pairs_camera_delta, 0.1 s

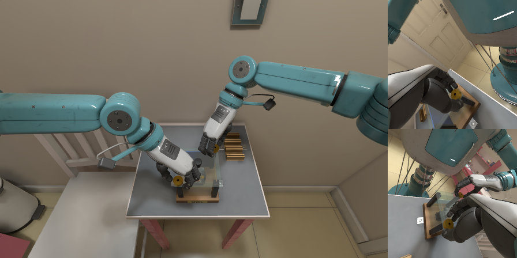R 62 55 519, -1 67 74, -71 51 -47, 30, tips 14 24 124, 24 69 126, 6 68 125. L -40 131 451, -1 66 75, -96 -20 17, 29, tips 16 -24 125, 24 -68 125, 6 -68 125. Base. Head 0 48. Camera 555, 0 -67 -74

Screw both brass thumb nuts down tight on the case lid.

R: position x=+0 y=+0 z=+0 rotation rx=+0.6 ry=-19.7 rz=-22.4 grip=-1 thumb thumb_x=+1 thumb_y=+1 thumb_z=+0 index index_x=+0 index_y=+0 index_z=+0 middle middle_x=+0 middle_y=-1 middle_z=+0 | L: position x=+1 y=+0 z=-1 rotation rx=-0.3 ry=-13.9 rz=-16.2 grip=+1 thumb thumb_x=-1 thumb_y=+0 thumb_z=+0 index index_x=+0 index_y=+0 index_z=+0 middle middle_x=+0 middle_y=+0 middle_z=+0 | base forward=+0 left=+0 turn_left=+0.0 | head pan=+0.1 tilt=+0.0
